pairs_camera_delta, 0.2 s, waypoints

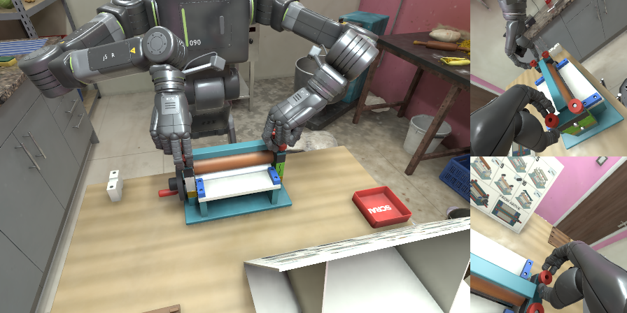R -108 0 573, 1 77 64, 12 64 -76, 23, tips 16 29 123, 24 66 125, 5 67 125, -9 41 58, -22 41 53. L 111 -31 607, 1 77 64, 97 -15 17, 26, tips 15 -26 124, 24 -68 125, 6 -67 125, -10 -40 65, -22 -39 59. Base. Camera 1429, -1 -76 -64

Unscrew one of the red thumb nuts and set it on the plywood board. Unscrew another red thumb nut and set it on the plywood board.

R: position x=+0 y=+1 z=+0 rotation rx=+0.1 ry=-0.1 rz=+0.0 grip=-1 thumb thumb_x=+1 thumb_y=+1 thumb_z=+1 index index_x=+0 index_y=+0 index_z=+0 ring ring_x=+0 ring_y=+0 ring_z=+0 little little_x=+0 little_y=+0 little_z=+0 | L: position x=+1 y=+0 z=-1 rotation rx=+0.0 ry=+0.0 rz=-0.1 grip=-5 thumb thumb_x=+0 thumb_y=-3 thumb_z=+0 index index_x=+0 index_y=+1 index_z=+0 middle middle_x=+0 middle_y=+2 middle_z=+0 ring ring_x=+0 ring_y=+0 ring_z=+0 little little_x=+0 little_y=+0 little_z=-1 | base forward=+1 left=+0 turn_left=+0.0
